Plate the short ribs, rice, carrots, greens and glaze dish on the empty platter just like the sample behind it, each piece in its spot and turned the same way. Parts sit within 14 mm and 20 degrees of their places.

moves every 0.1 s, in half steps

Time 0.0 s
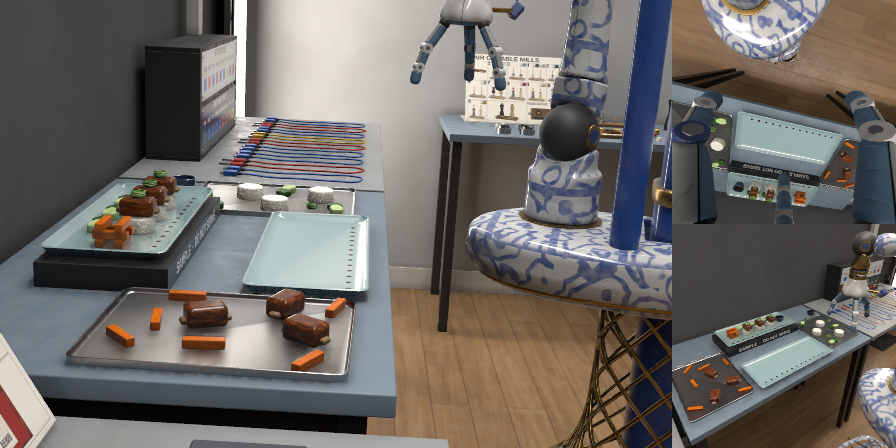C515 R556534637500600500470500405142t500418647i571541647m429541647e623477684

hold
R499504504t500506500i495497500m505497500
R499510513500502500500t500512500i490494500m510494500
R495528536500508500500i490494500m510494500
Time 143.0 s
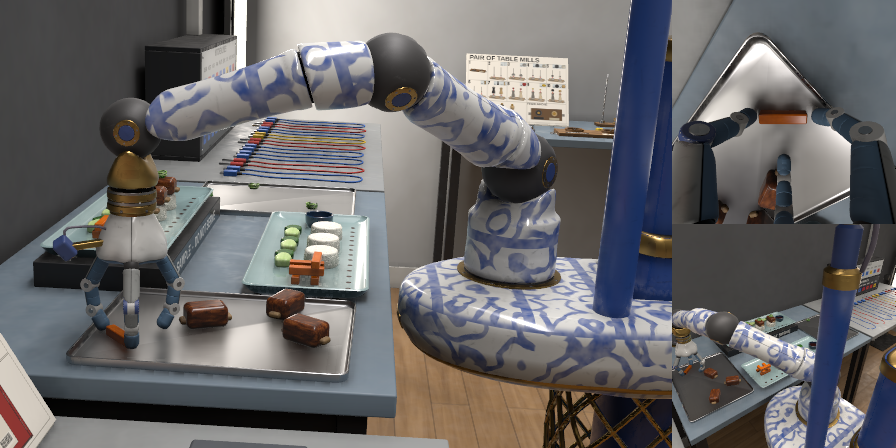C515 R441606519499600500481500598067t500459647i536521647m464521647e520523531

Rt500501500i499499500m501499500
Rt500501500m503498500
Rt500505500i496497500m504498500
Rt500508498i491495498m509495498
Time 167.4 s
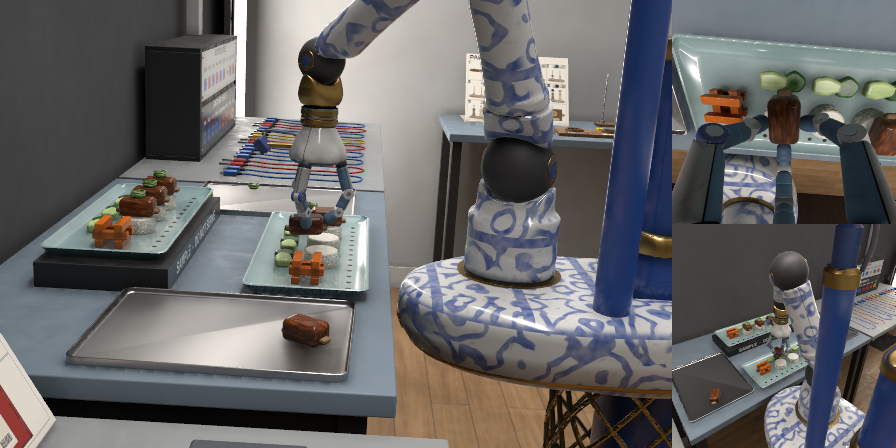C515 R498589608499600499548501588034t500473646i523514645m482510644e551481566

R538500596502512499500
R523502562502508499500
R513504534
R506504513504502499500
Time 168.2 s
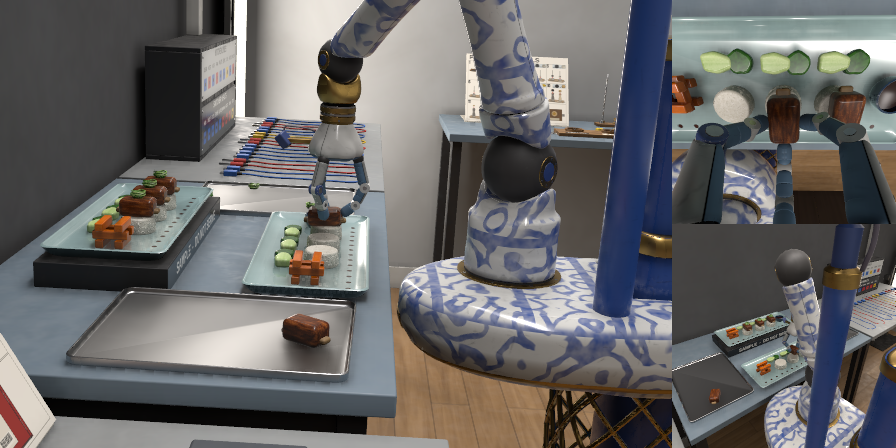C515 R504590623500600501553500585034t500473646i524513646m483511644e548481571

R502516499
R502520501i493492497m500499500
R501520502
R500516500
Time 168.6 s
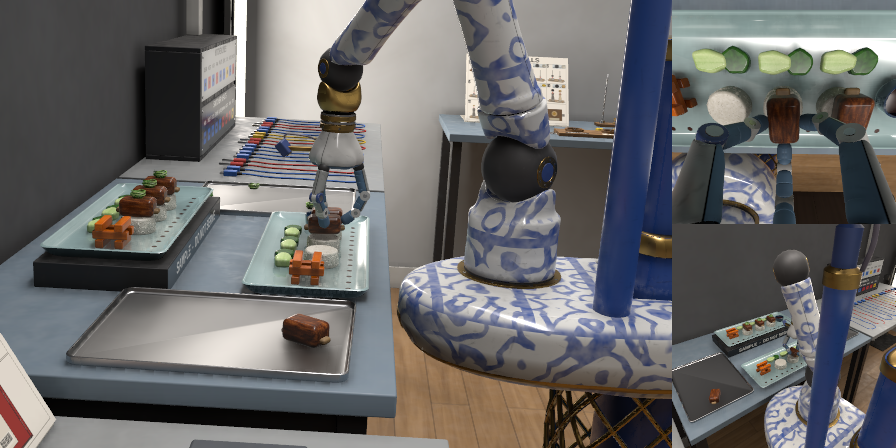C515 R505594623500600500552500585034t500473646i524513646m483511644e545482572

R500512500
hold
hold
hold
Rt500504499i496496499
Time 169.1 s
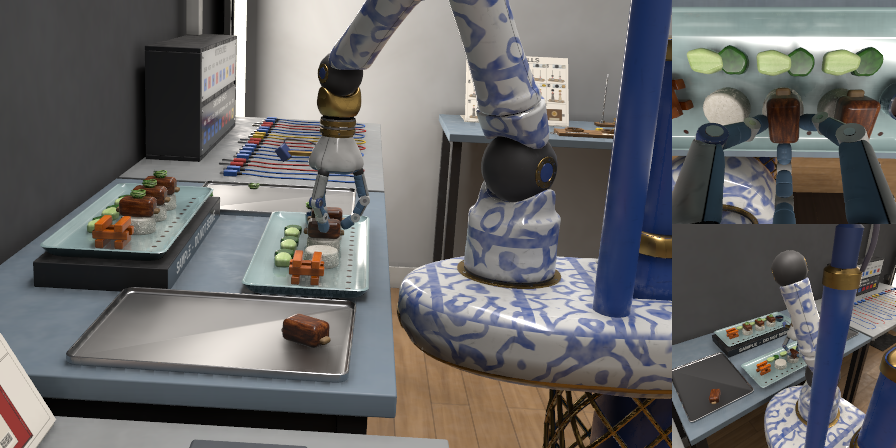C515 R505595623500600500553500585034t500473646i524513646m483510644e544482572

Rt500500499i499500500m501500500
Rt500499500i501500500m499501500
Rt500498500i502500500m498501500
Rt500498500i502500500m497501500
Rt500497500i503501500m497502500
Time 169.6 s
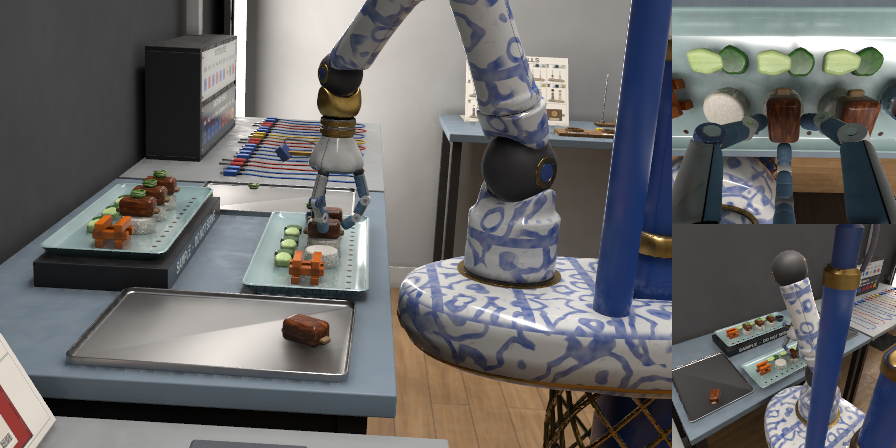C515 R505595623500600500553500585038t500470646i526514647m481511644e544482572

Rt500491500i508505500m489506501
Rm488507502
Rt500495501i505503500
Rt500499500m494503501
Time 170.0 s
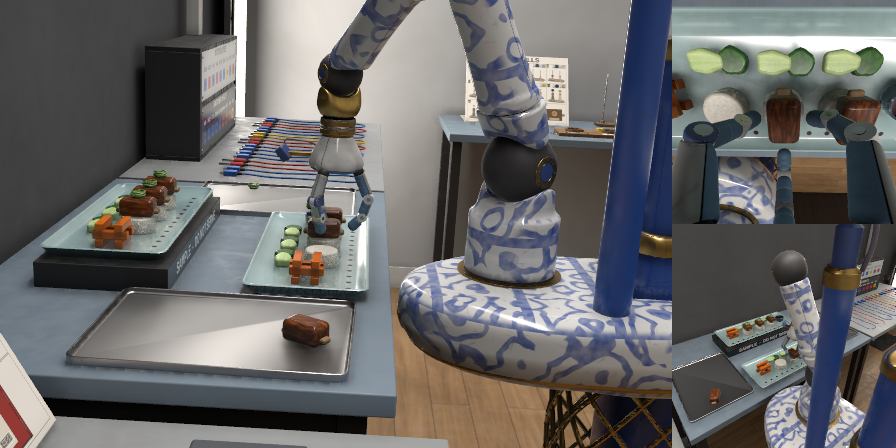C515 R505595623500600500553500585058t500462646i533519647m470517646e544482572

hold
Rm498501500
R500494500
R500484500
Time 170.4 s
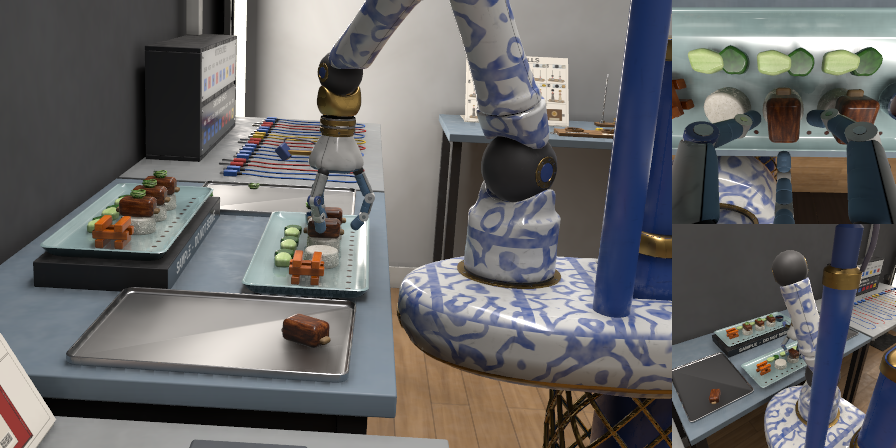C515 R505595623500600500553500585060t500462646i533519647m467519646e544482572

R500474500
R499466498
R499470490500494500500
R500484475500488500500
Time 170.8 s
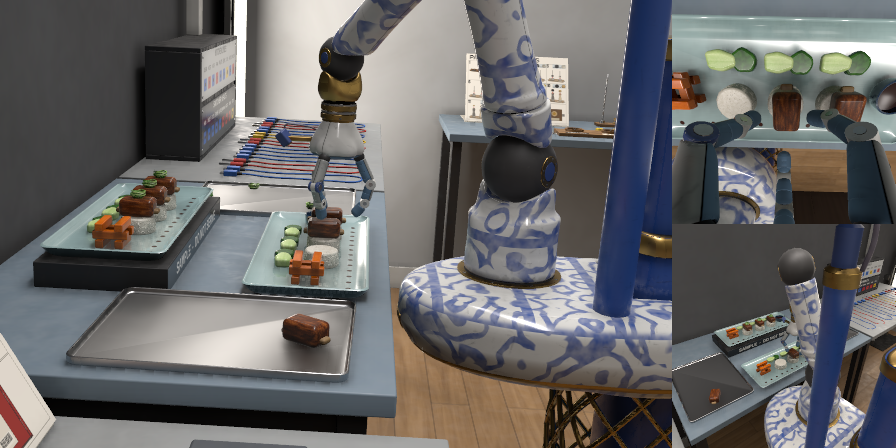C515 R505588622499600501550500586060t500462646i533519647m467519646e550480572

R499496449500478500500e532494487
R499500418500466500500e542494479
R499500393499456498500e548496471
R498500383498450499500e547500465
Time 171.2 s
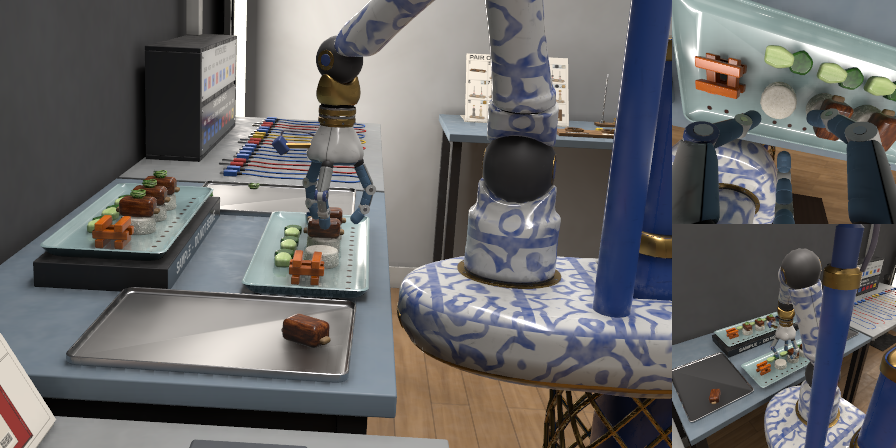C515 R504588603500600501526499596060t500462646i533519647m467519646e559479567

R498500381498448501500e542504462
R497500379498448501500e538504465
R496500377498448501500e534504472
R496500377498446501500e528504482
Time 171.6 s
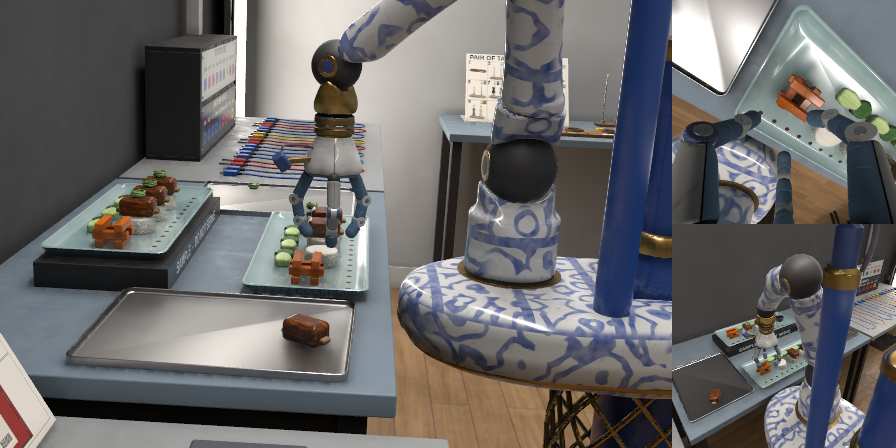C515 R502588578499600501489499599060t500462646i533519647m467519646e567480559

R496498377498448501500e520502489
R496498377498448499500e510502491
R495498377498448499500
R493498378498448501500
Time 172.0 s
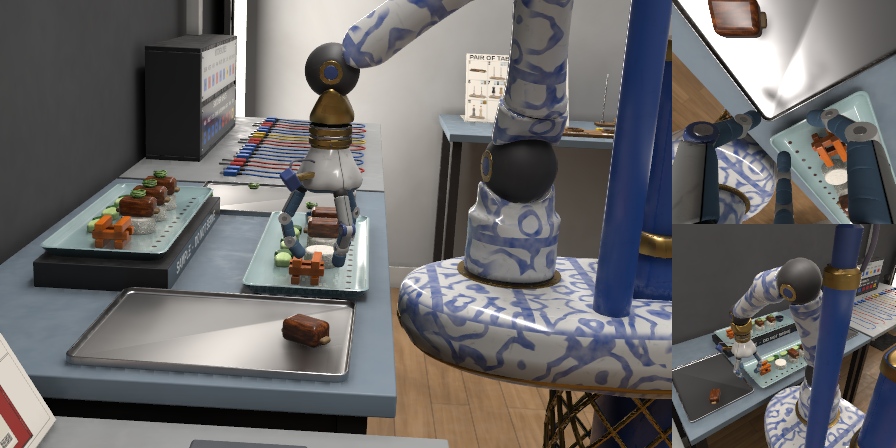C515 R501588552500600501453499588060t500462646i533519647m467519646e570481555

R495498377498448501500
R495498377496448501500
R495500388496452501500
R497500402498458501500
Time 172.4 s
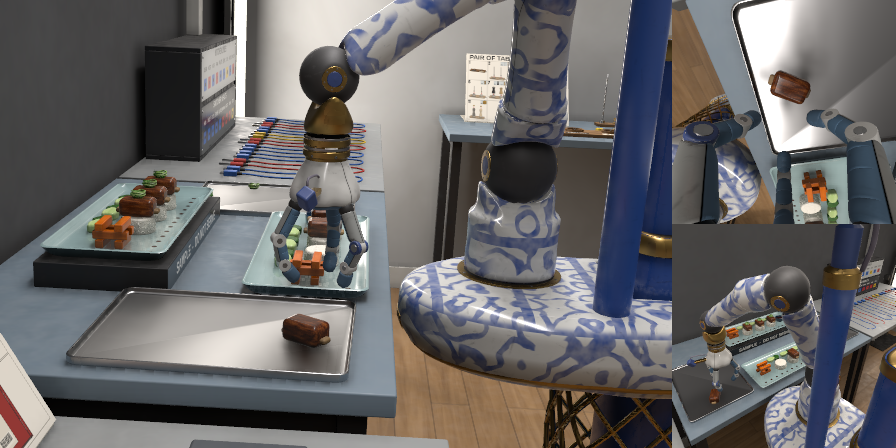C515 R500588528499600501425499566060t500462646i533519647m467519646e569484548

R497502424498468499500
R497506455498482499500
R497506480496492501500
hold
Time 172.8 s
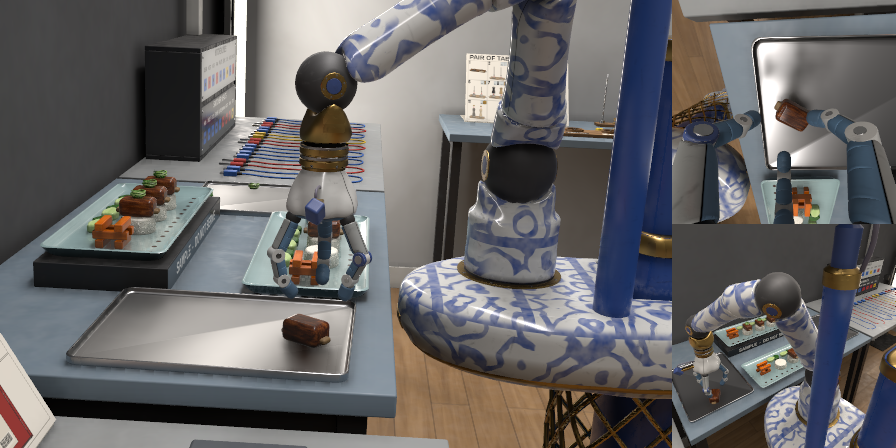C515 R500589519499600500417499556060t500462646i533519647m467519646e568487543

hold
hold
R498514501499498498500
R496528501e491514475
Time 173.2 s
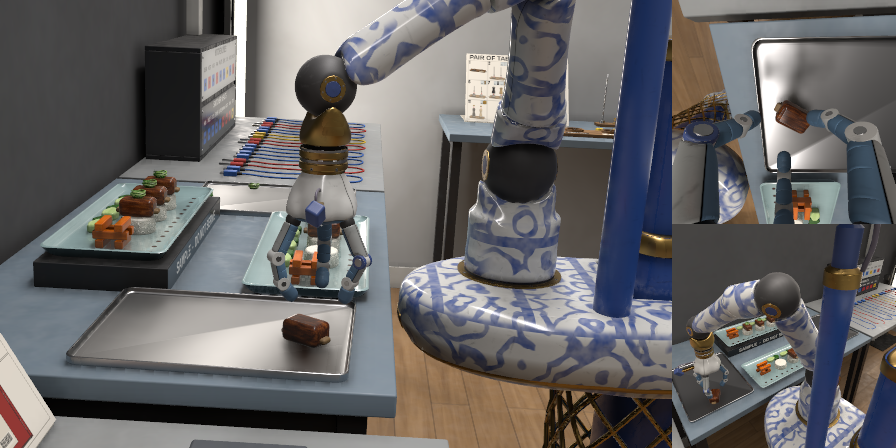C515 R499591519500600500417500556060t500462646i533519647m467519646e567487542

R496538501e490518472
R498540501e490516476
R498540501500500500500e487514481
R500536500
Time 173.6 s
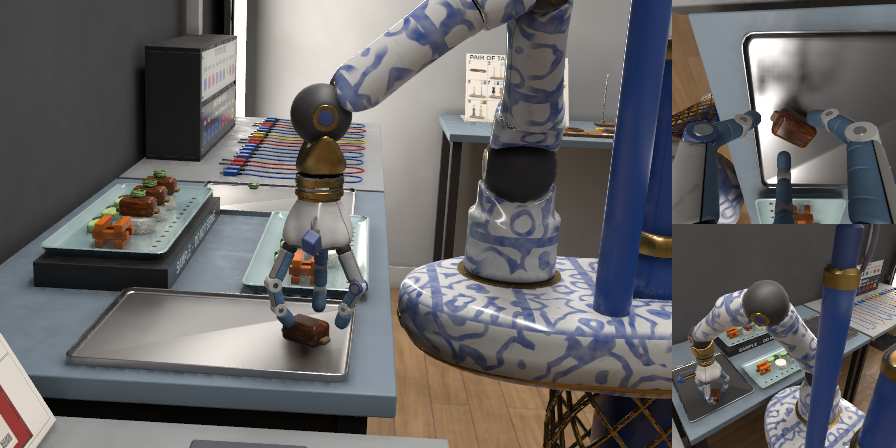C515 R499600519501600500417501556060t500462646i533519647m467519646e565491537

R500526500
R500518500
hold
hold
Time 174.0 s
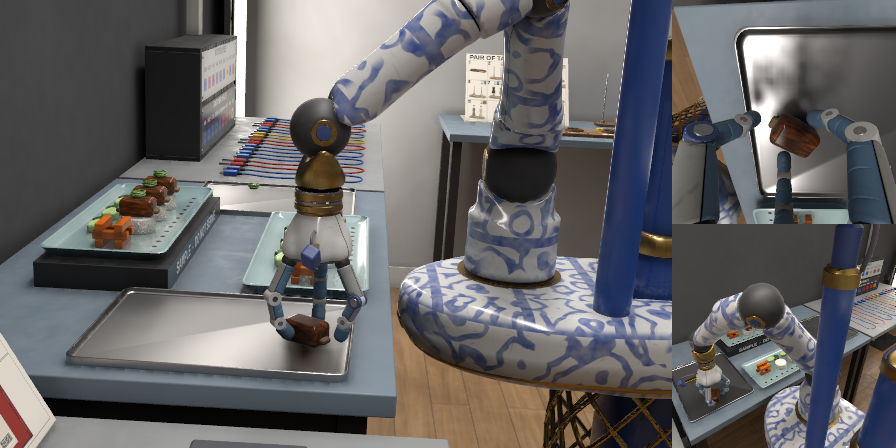C515 R499603519501600500417501556060t500462646i533519647m467519646e563492535

hold
R500500500
Rt500502500i497499500m502499500
Rt500508500i492496500m507496500
Rt500511500i489494500m510494500
Rt500503500i498499500m501499500
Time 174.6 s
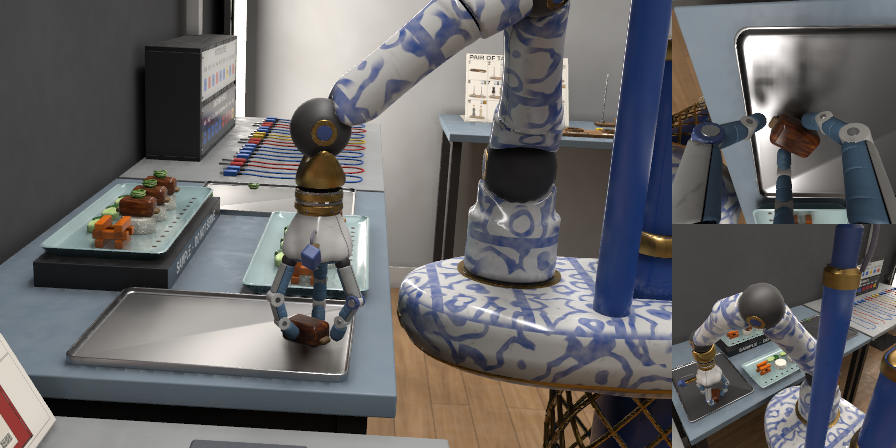C515 R499603519501600500417501556044t500470646i526515647m474515646e563492535

Rt500504499i494497498m506497498
Rt500506498i490495496m509495497
Rt500508498i489494496m511494497
hold
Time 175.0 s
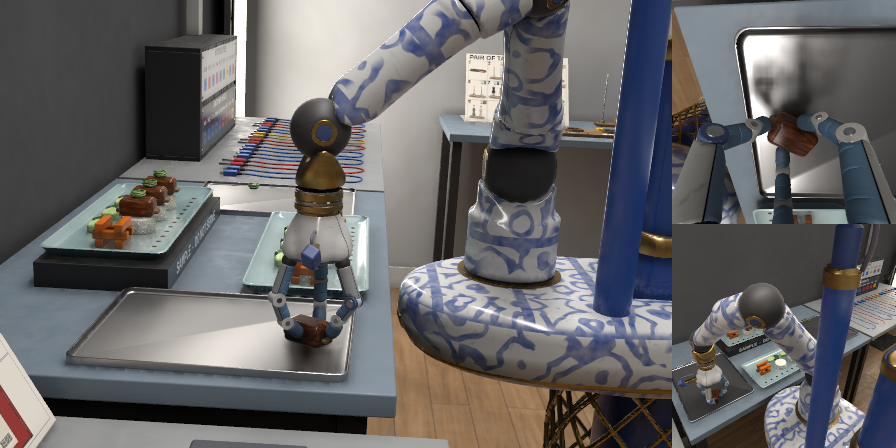C515 R499603519501600500417501556035t500476645i524511645m475512646e563492535

hold
hold
R501498502
R501490502
R501476504
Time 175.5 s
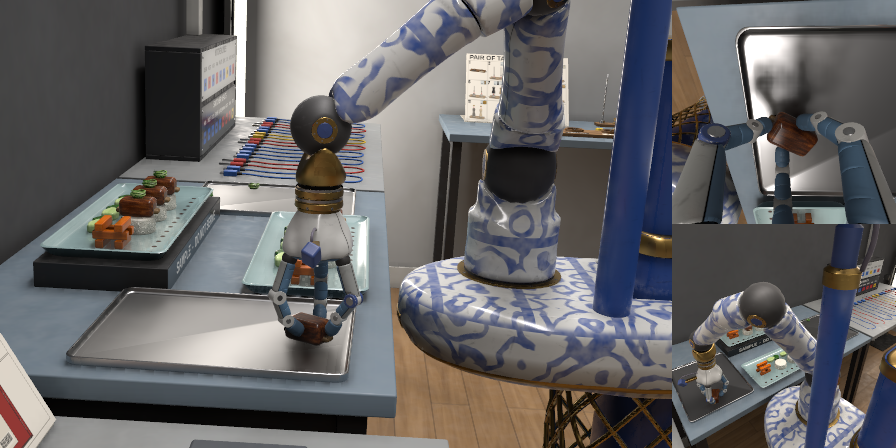C515 R499602520501600500417501556035t500477644i523511645m476511646e563492536

R502452514500498500500
R502436532500494500500
R503444567500486500500
R505462598502480499500
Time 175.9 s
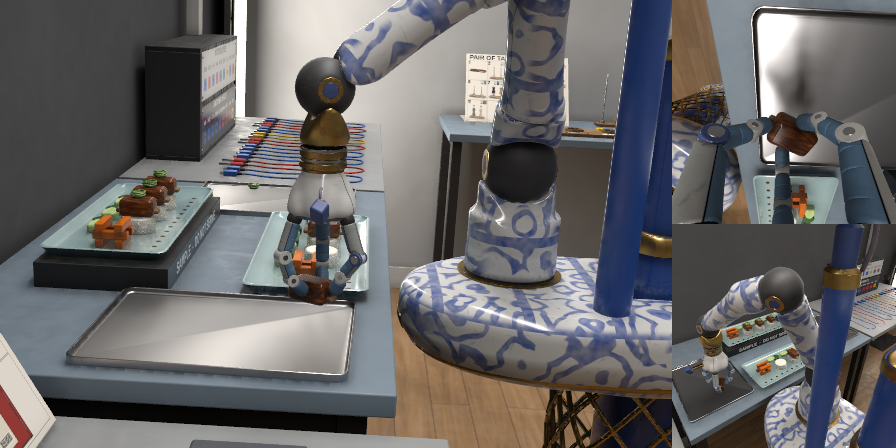C515 R500591530500600499413500550035t500477644i523511645m476511646e566485546

R504482619502478499500e500466585
R506494627502476499500e496470588
R508500632502474499500e494474597
R507502635502474499500e493478607
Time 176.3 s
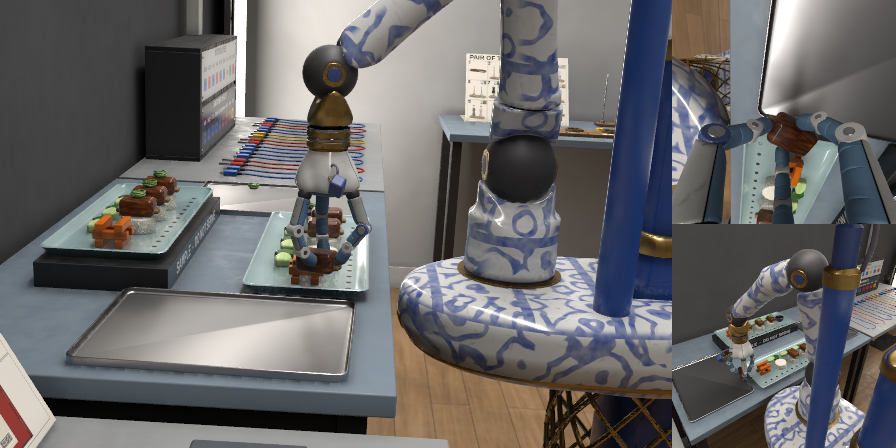C515 R501589556500600500406500534035t500477644i523511645m476511646e566478566

R506502633502474499500e492486628
R507502630502476499500e498496643
R506500633502476499500e508506632
R506498631502474501500
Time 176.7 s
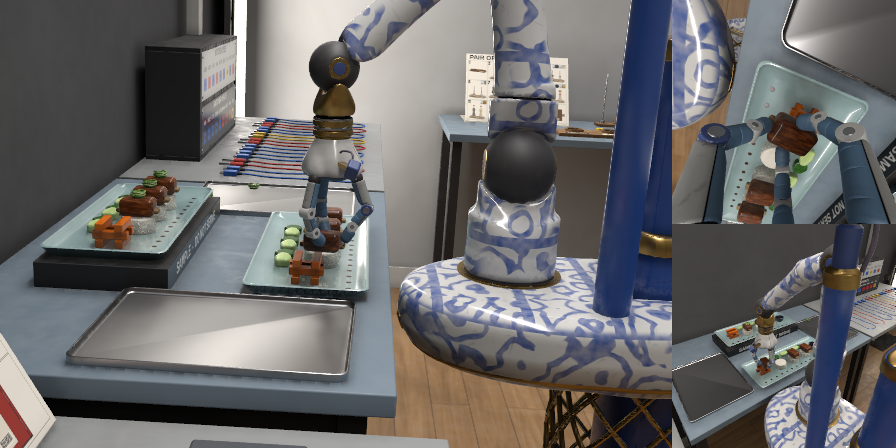C515 R503589583501600499401501517035t500477644i523511645m476511646e566477595

R506500616502476501500
R504500600502480501500
R502502570502488499500
R502504539502494499500
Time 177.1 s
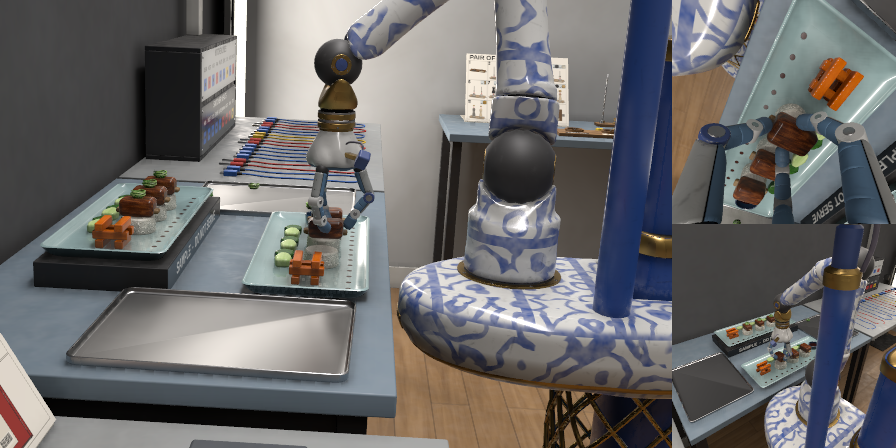C515 R504589602501600499400501505035t500477644i523511645m476511646e570480608

hold
R499500504
hold
R500500500
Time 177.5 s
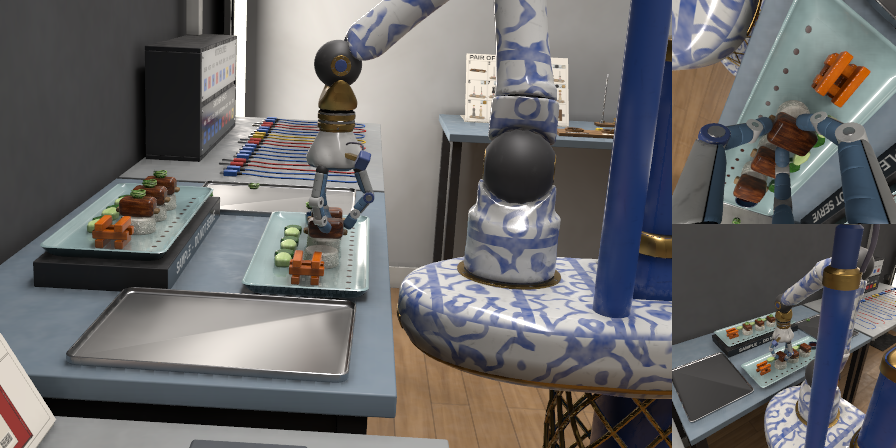C515 R504590603501600500400501504035t500477644i523511645m476511646e570480608

R500502500
R496508499500506500500
R491516498500510500500
R491520498
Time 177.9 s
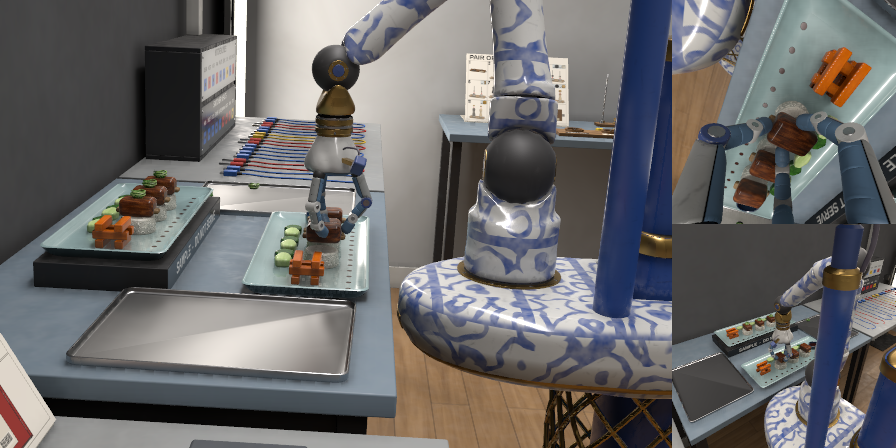C515 R503592602501600500400501508035t500477644i523511645m476511646e568480608

R496520499
R500518500
R502512499
R500506500
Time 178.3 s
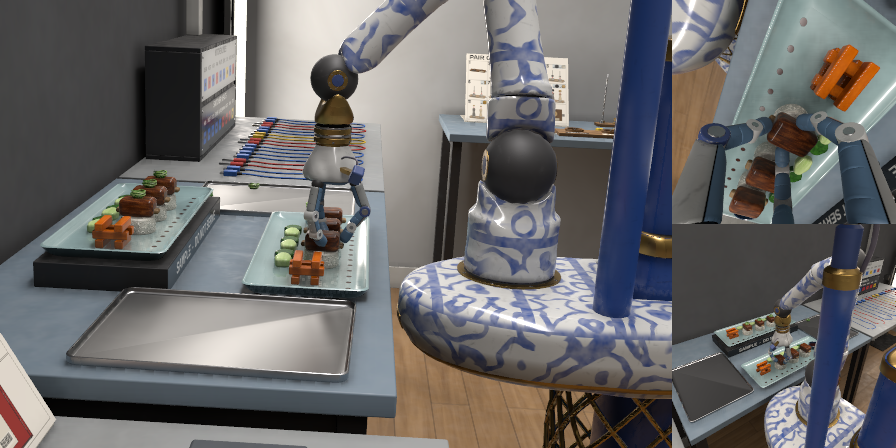C515 R503595602500600500400500508035t500477645i524511645m476511645e565481609

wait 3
Ri495499499m504499499
Rt500500499i499500500m501500500
Rt500499500i501501500m499501500
R500498500t500498500i501501500m499501500
Rt500497501i502501500m498501500
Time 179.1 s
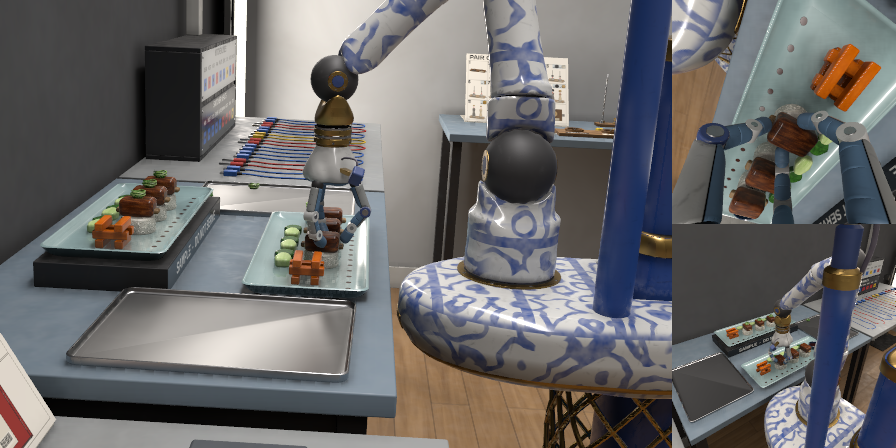C515 R503595602500600500400500508037t500476644i525511646m474512646e565481609

Rt500496501i502502500m498502500
Rt500492501i505504500m495505500
Rt500492501i504505500
Rm497504501
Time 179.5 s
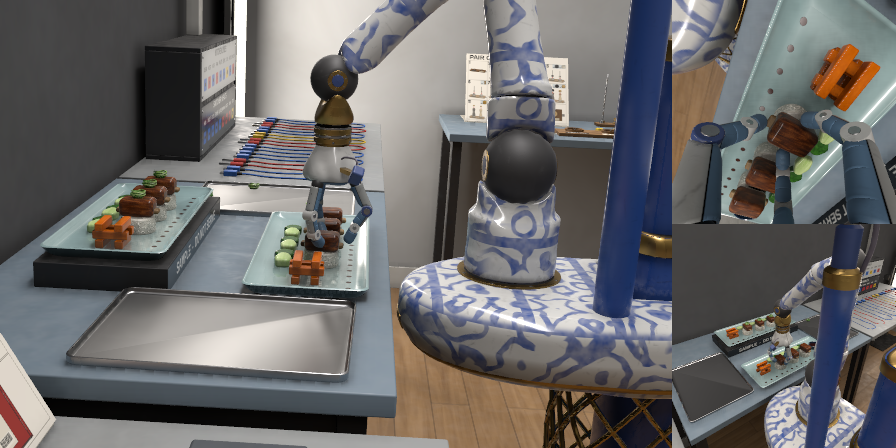C515 R503595602500600500400500508049t500468646i529515646m471516646e565481609

Rt500496501i502503501
hold
hold
R500496500
R500490500
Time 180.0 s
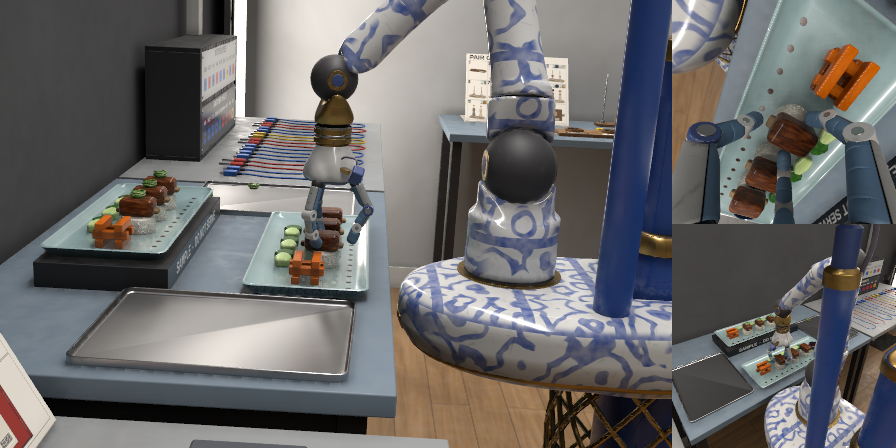C515 R503595602500600500400500508055t500465646i531518647m469518647e565481609

R501474502
R499454502
R495448512500502500500
R486460524
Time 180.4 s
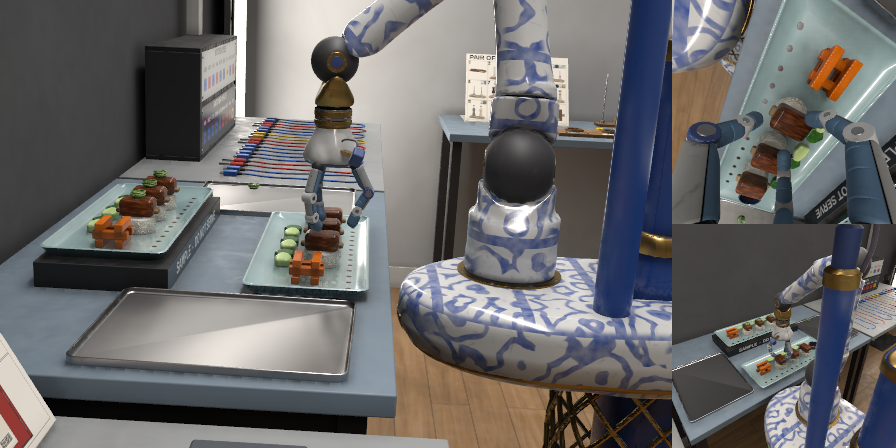C515 R502587603500600500400500509055t500465646i531518647m469518647e570479606

R473476546500504500500
R462490566500506500500
R459498573
R461502570500504500500
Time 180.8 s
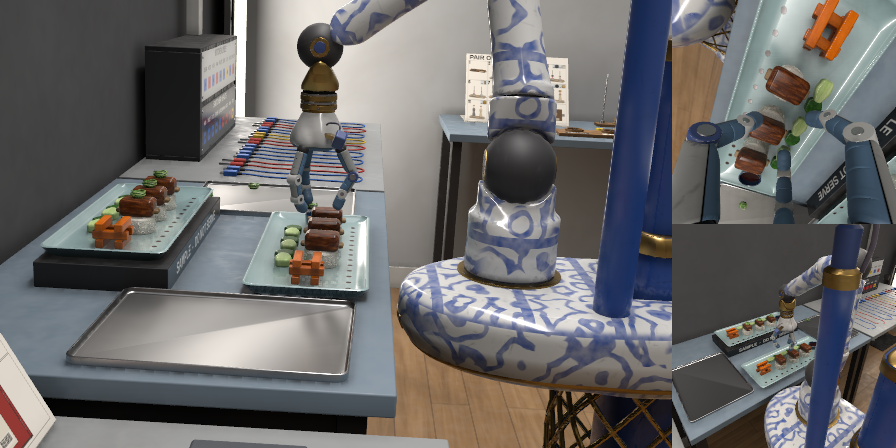C515 R496584616500600500401500512055t500465646i531518647m469518647e566482613

R469502556502504499500
R481502532
R491500515
hold
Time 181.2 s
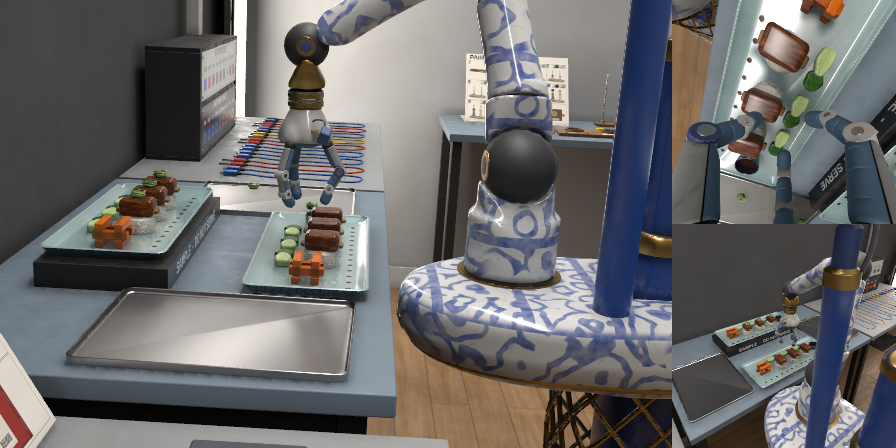C515 R491584624501600500401501514055t500465646i531518647m469518647e563485620

hold
hold
hold
B500496500
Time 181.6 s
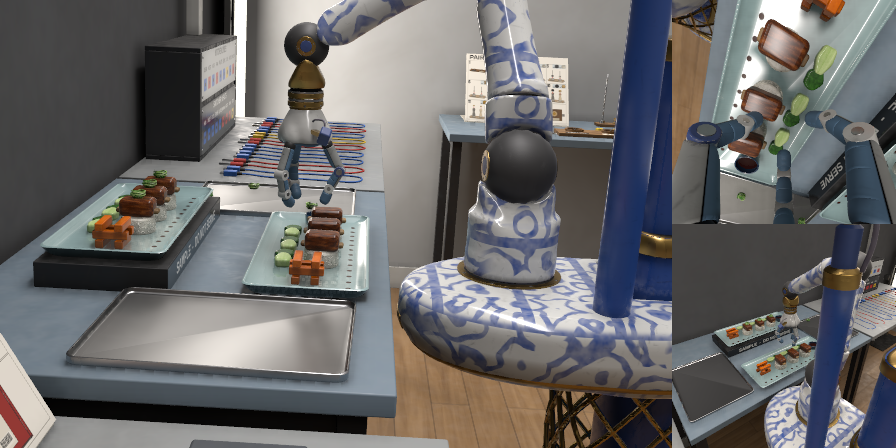C515 R491584624500600501401500514055t500465646i531518647m469518647e563485619

B500489500
B500480499
B500472499
B500466499
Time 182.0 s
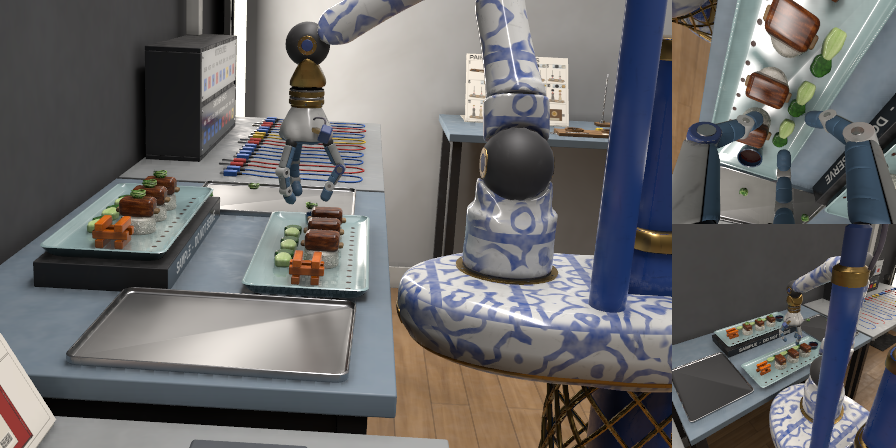C515 R491584631500600501401500514055t500465646i531518647m469518647e564485627

B500460499
B500454499
B500449499
B500447498
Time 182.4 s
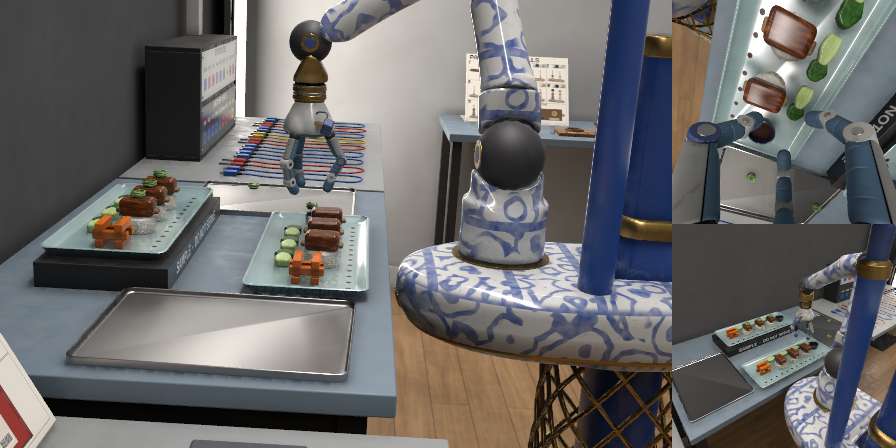C515 R492584651500600501401500514055t500465646i531518647m469518647e564485645

B500445498
B500444498
B500444499
B500445499
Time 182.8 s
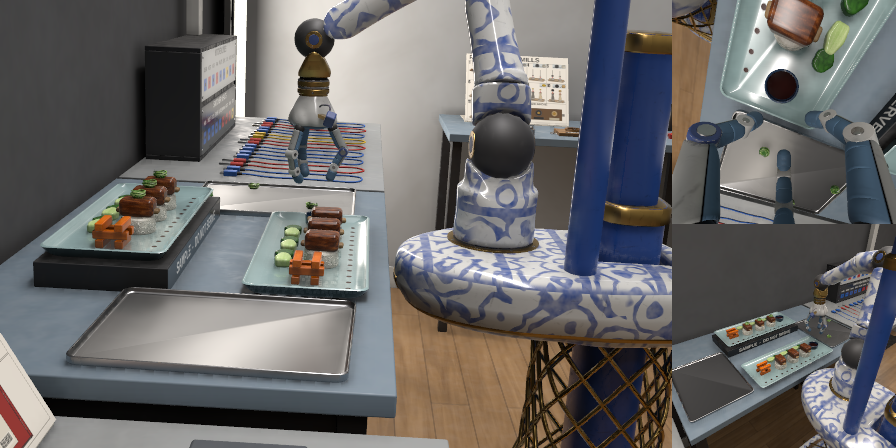C515 R493584674500600501401500515055t500465646i531518647m469518647e566485669

B500449498
B500453498
B500458499
B500465499
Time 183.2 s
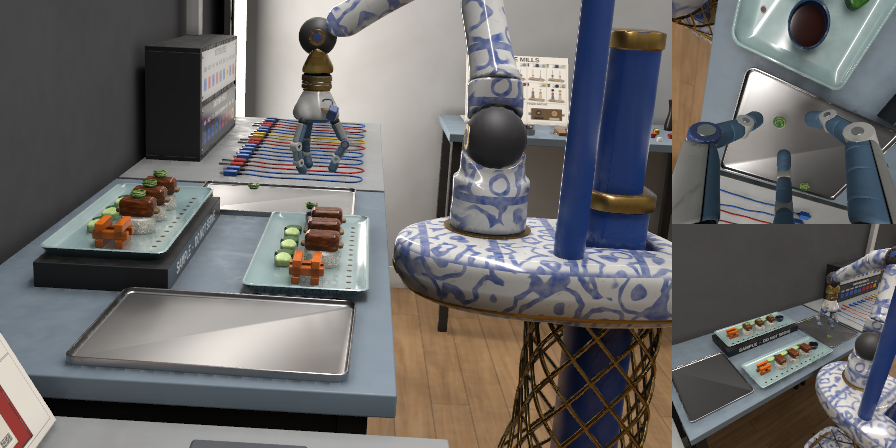C515 R495584695500600500401500515055t500465646i531518647m469518647e567485689

B500472499
B500479499
B500487500
hold
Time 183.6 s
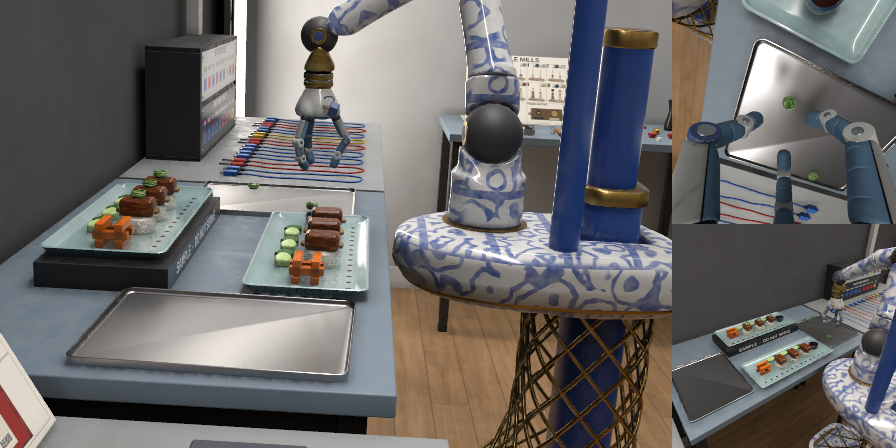C515 R495584705500600500401500515055t500465646i531518647m469518647e567485699

hold
hold
hold
hold
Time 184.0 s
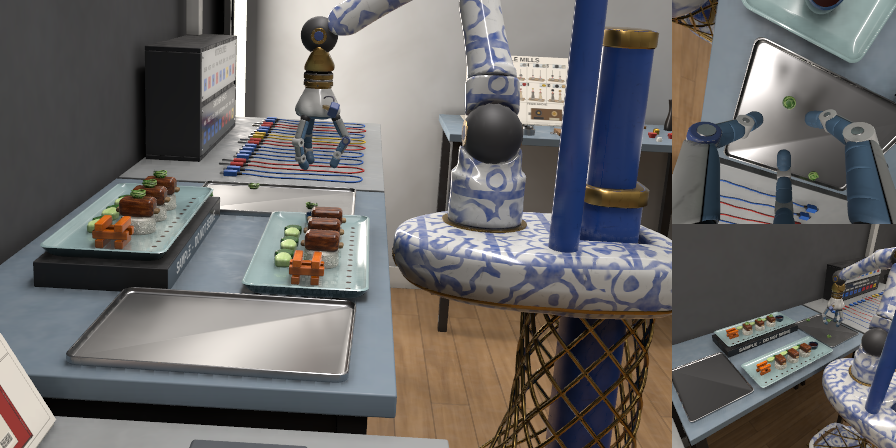C515 R495584704500600501401500515055t500465646i531518647m469518647e567485699

hold
R497518497t500503500i497498500m503498500
R494536491500498500500t500505500i495497500m505497500
R492548492
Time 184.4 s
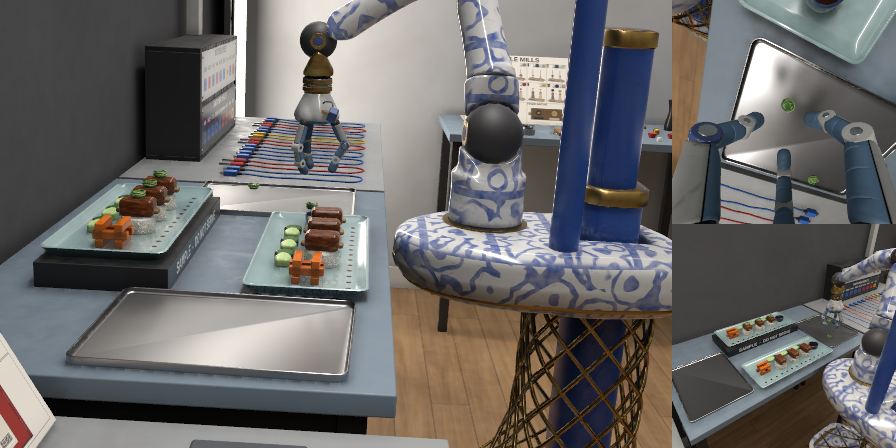C515 R494588704500600501401500515050t500467646i529516647m471516647e565486701

R494552493t500505500i495498500m505497500
R497554497t500505500i495498500m505497500
R499554496t500501500i498499500m502499500
R499550498t500504499i494496498m506497498
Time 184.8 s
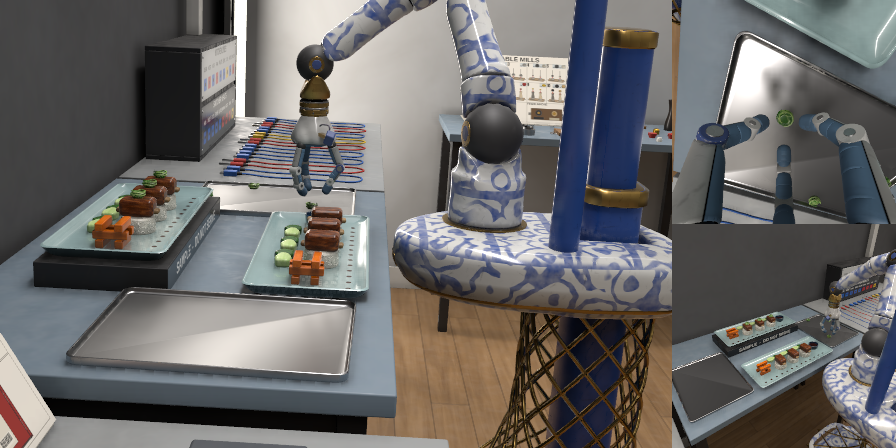C515 R493599703500600500401500514039t500472646i524514647m477513647e560490706

R500540500t500502500i499499500m501500500
R500530500i496498499m504498499
R500520500t500505499i493496498m506496498
R500510500t500500501i501501500m499500500
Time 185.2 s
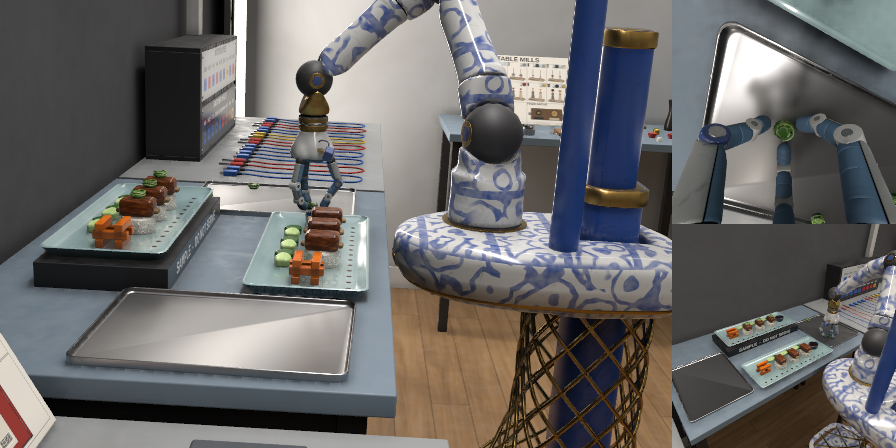C515 R493605703500600500401500514031t500475646i520511645m480511645e557493709

Ri503502501m497502501
Rt500497501i506503502m494503502
Rt500497501m494503502
Rt500501501i501501502m498501502
R500502500t500507501i496498502m504498502
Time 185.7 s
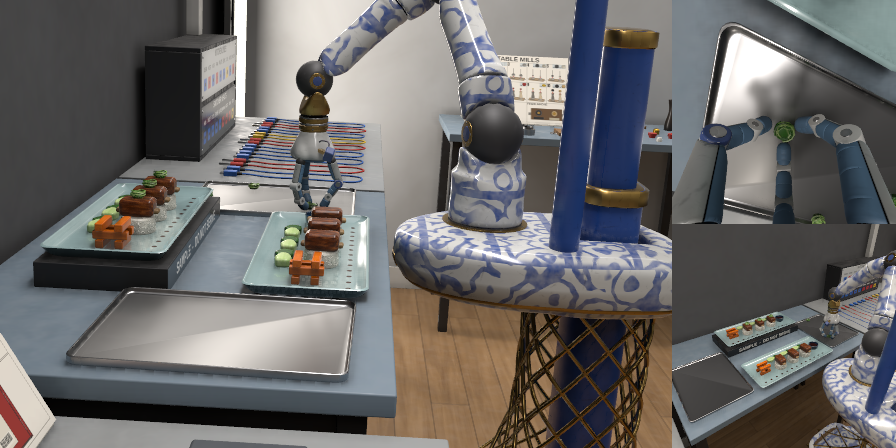C515 R493605703500600501401500514030t500476646i520511646m480511645e556493709

R498500501t500500501i500500501m499501501
R498500501t500505498i494497498m506497498
R500500500t500506498i492496497m508496497
R500492500t500507498
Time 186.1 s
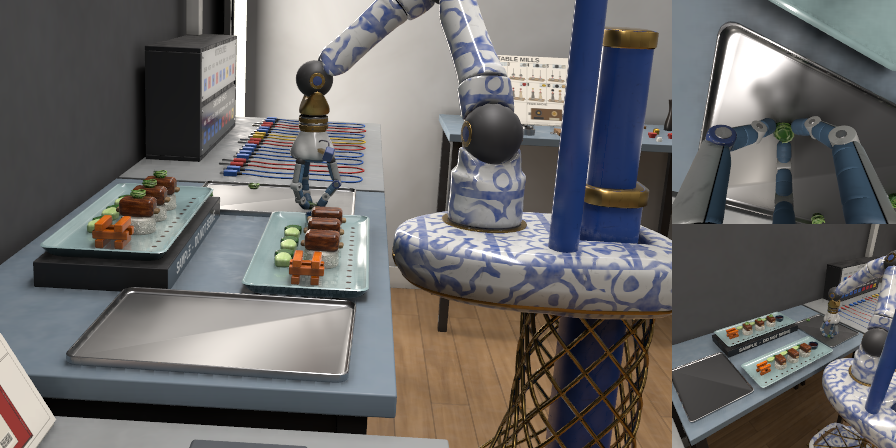C515 R493605703500600500401500514020t500481646i515509645m485509645e557493709

R499480498
R500454494
R502432483i495497498e531468461
R504420453e532460442
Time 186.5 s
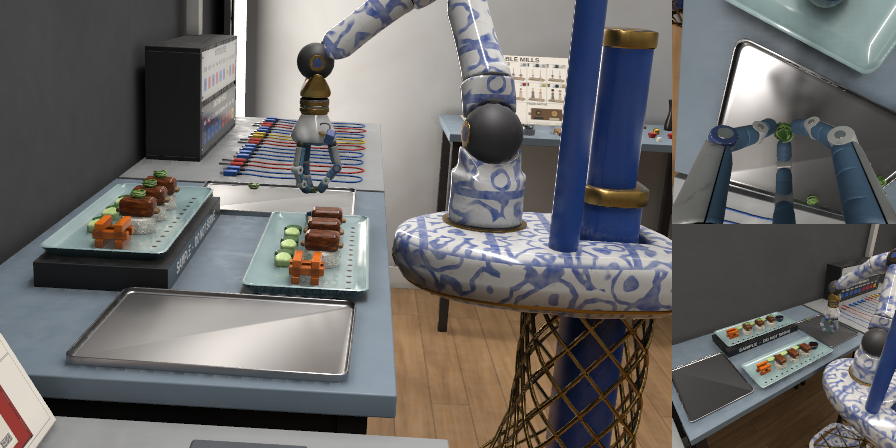C515 R493594700500600501401500514019t500482646i515509645m485509645e561489704

R507426424e527460431
R508446399e517466429
R511470383e505474433
R511488375e497482441
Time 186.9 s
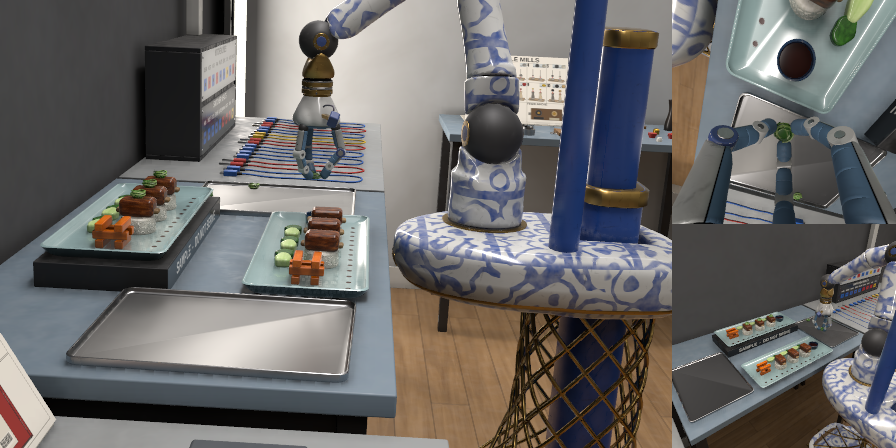C515 R495585678500600501401500514019t500482646i515509645m485509645e564481689

R512498375e489488449
R512500375e484492457
R511500377
R509500378
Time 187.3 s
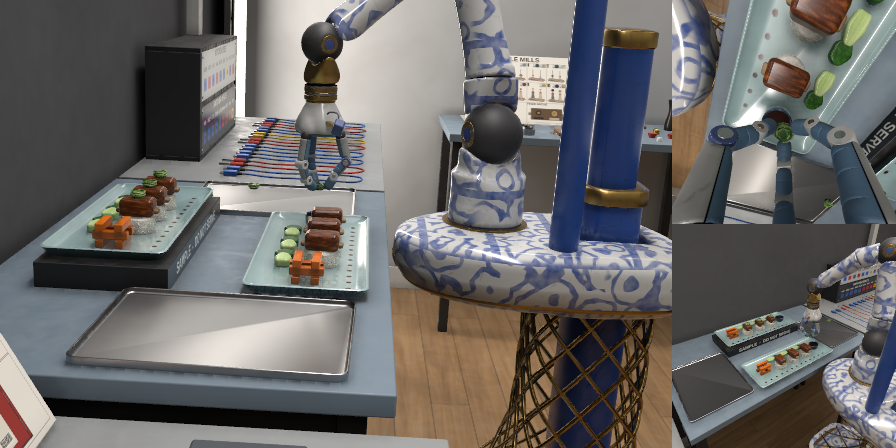C515 R497585652500600501401500514019t500482646i515509645m485509645e561479679

R509500376
R510500373499500498500
R511502375
R511502377
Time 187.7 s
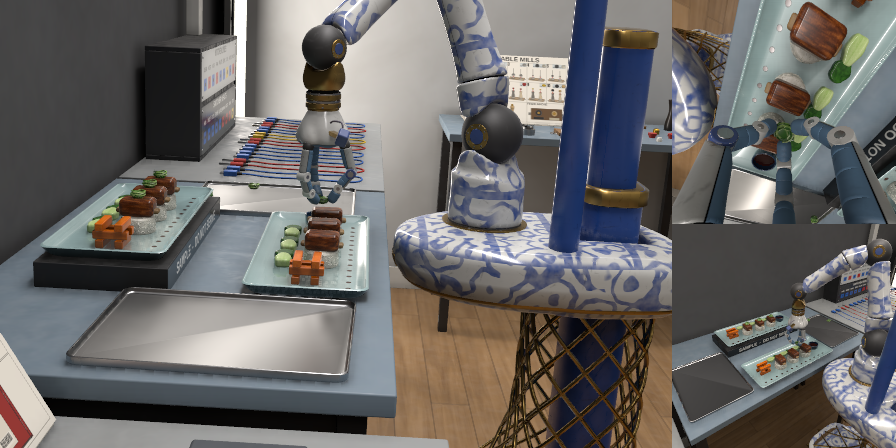C515 R499585626500600501401500514019t500482646i515509645m485509645e551481675

R510500380
R509500392e425530476
R507502407501498502500e430532479
R503500441e449528489
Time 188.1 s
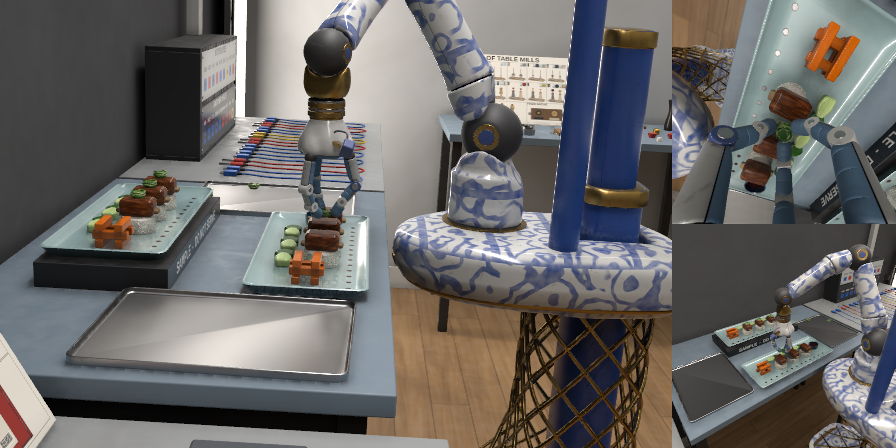C515 R500585605500600501401500514019t500482646i515509645m485509645e536487669

R503500470498500501500e469520500
R501498489e483510507
hold
hold
hold
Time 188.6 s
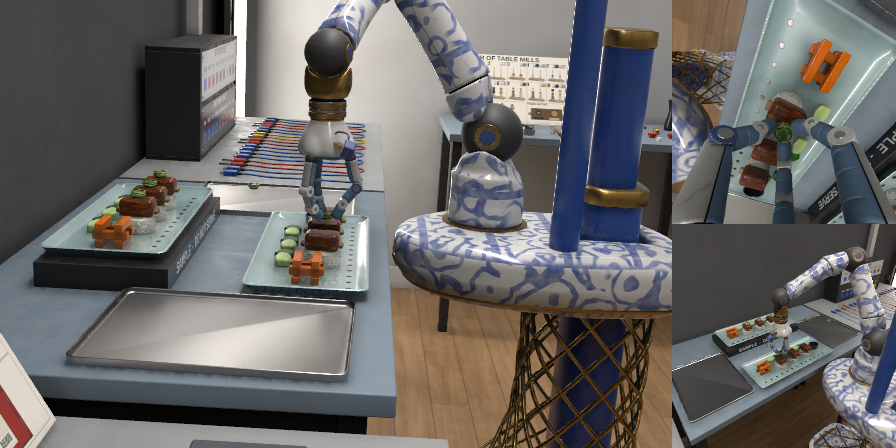C515 R500585602500600500401500514019t500482646i515509645m485509645e532490669

R498510499e481514507
R495518495e464528512
R495522495e462530512
R498522499e469524508
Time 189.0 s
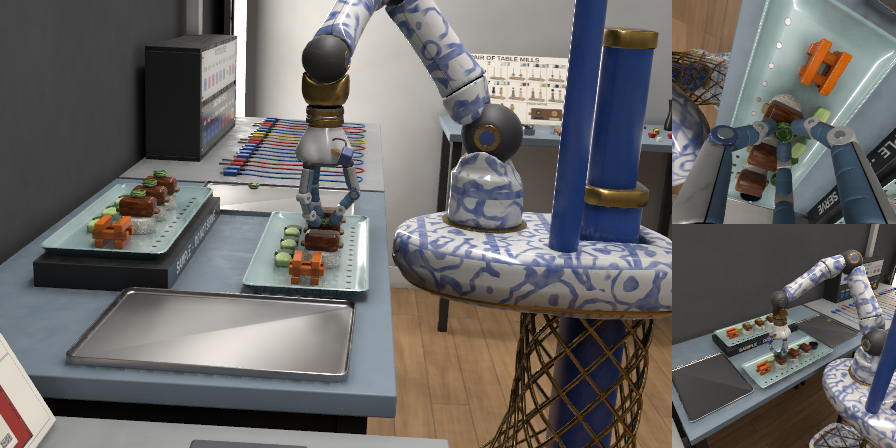C515 R499588601500600500401500514019t500482646i515509645m485509645e526494671

R500518500e479516506
R500514500e485514504
Re492508502
hold
